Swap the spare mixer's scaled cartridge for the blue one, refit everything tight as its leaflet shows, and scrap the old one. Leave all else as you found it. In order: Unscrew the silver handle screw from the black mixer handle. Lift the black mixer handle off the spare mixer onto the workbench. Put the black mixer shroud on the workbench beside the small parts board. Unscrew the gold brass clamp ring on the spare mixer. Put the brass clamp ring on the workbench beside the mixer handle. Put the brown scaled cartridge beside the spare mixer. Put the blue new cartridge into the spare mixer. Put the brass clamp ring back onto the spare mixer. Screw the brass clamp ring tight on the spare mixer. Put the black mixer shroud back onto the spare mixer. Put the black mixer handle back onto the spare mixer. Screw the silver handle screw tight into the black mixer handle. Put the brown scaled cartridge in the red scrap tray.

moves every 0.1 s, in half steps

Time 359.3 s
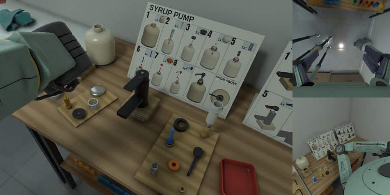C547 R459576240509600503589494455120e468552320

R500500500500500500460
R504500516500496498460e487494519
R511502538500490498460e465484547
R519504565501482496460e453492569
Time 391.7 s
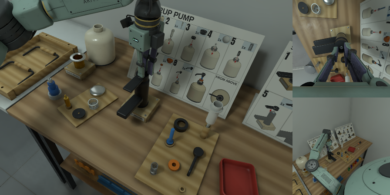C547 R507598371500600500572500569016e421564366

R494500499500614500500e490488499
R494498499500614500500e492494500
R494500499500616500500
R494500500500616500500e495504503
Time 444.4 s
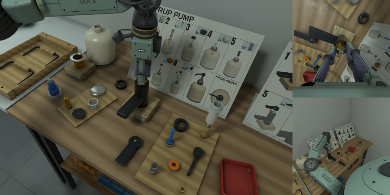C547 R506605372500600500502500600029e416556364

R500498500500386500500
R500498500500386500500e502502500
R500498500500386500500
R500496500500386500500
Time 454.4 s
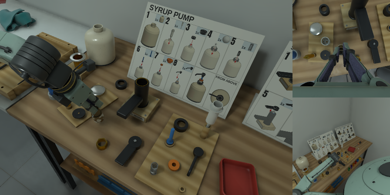C547 R469619352528591532575500434009e372580370

R500530500
hold
hold
hold
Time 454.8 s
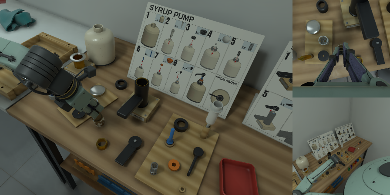C547 R469623352528591532575500434009e372582370

R500500500500500500531
hold
hold
hold
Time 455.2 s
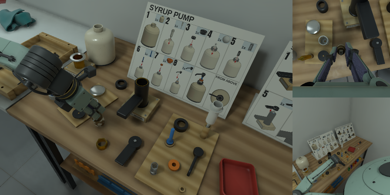C547 R469623352528591532575500434028e371582370

hold
hold
R500496500
R500474500
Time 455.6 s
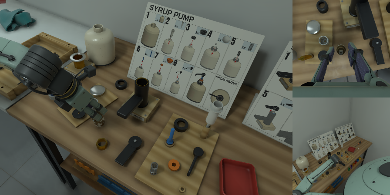C547 R469622352528591532575500434040e371582370

R498446501
R490418508500498502500
R477408519501496502500e482454489
R448430542503494503500e445472480
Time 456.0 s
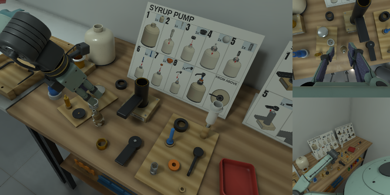C547 R466605355527591533576501435040e370574369

R420464564503492503500e401474458
R405492573499490506500e391490451
R401502574496490509500e406514455
R403508572482490514500e428510459
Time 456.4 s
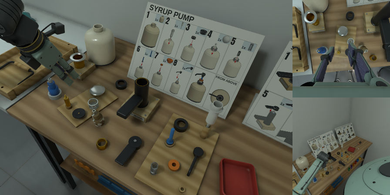C547 R445603370520593532580503440040e349574360

R406510569470490519500e448484462
R411522564459490524500e470466472
R422538554456492526500e493466486
R447548536468494519500e502492500
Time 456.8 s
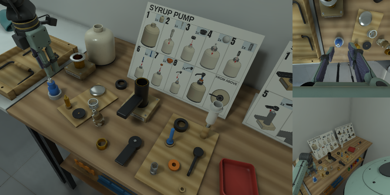C547 R427609383502600503584500445040e342569354

R478546515488498507500e501514504
R495528503497500503500
R500510500
hold
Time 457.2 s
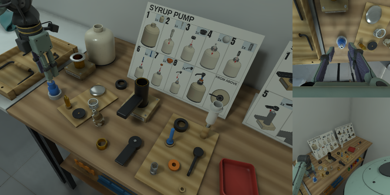C547 R425614384500600500584500445040e342571354

R500500500
hold
hold
R500524498
R501546496
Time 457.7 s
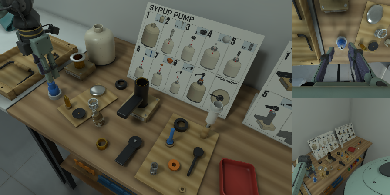C547 R425618384500600500584500446040e342572354

R503554497e494522500
R502544499
R500526498
R500508500
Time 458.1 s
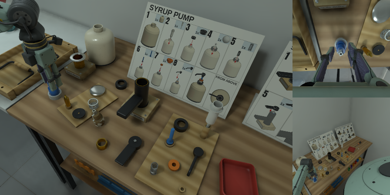C547 R426625384500600500584500446040e341576355

hold
hold
R500500500500500500460
hold
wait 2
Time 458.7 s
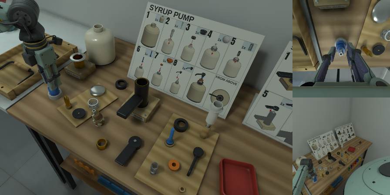C547 R425625384500600500584500446029e341576355

hold
hold
hold
hold
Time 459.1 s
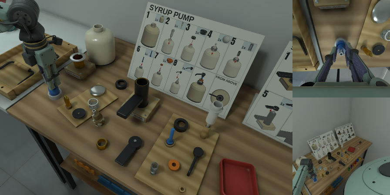C547 R425625384500600500584500446023e341576355

R500488500
R500464500
R500436500
R500412500e510448494
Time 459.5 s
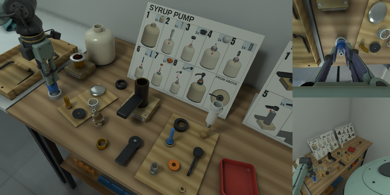C547 R425618384500600500584500446023e341573355

R508396500500496500500e516410486
R521392497500490500500e530406487
R550408492500480500500e550434507
R581434490500468500500e574454527
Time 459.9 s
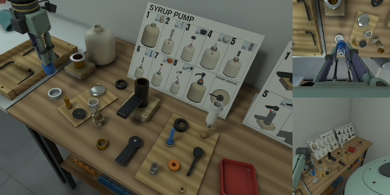C547 R431596383500600500588500453023e348556353

R604460488500458500500e589458531
R612482483500454500500e594464528
R614492484500452500500e596478527
R616494484500452498500e603502535
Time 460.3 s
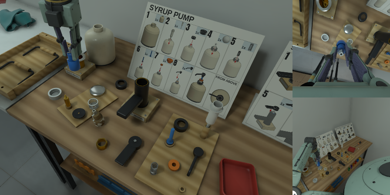C547 R455590380499600499599501485023e370548360

R616494484500452498500e604506529
R618494483500450498500
R616494482502452499500e611504512
R618494483502452499500
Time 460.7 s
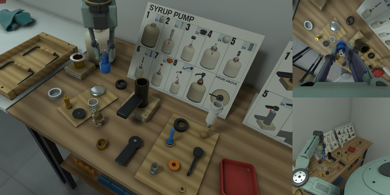C547 R480588376500600499598501521023e394549364

R616498484500452498500
R611500485502454499500
R587512489502464499500e583498482
R549532494502480499500
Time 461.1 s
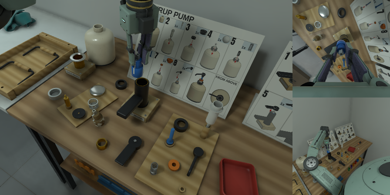C547 R503588372499600500585501552023e417549361

R518532501500490498500
R504518501
hold
hold
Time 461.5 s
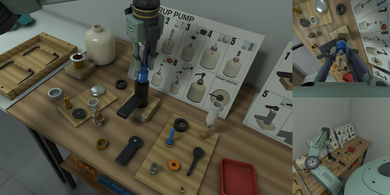C547 R506592372500600500583500556023e418551362

hold
hold
R500502502500502500500
R500506502
R500510502500502500500
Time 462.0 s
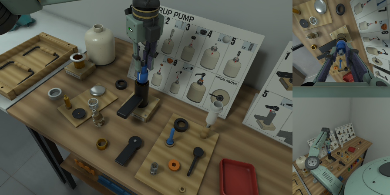C547 R506593372500600500583500555023e418551362

R500510502
R500510500
R500510500
R500510500
